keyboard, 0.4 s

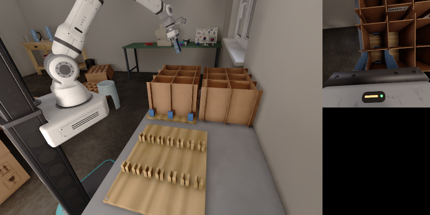R 102 191 1014, 33 94 -9, -27 0 -96, 44. Base. Camera 502, -3 52 86, 100 6 0

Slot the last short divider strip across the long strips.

> a12 r5 s9
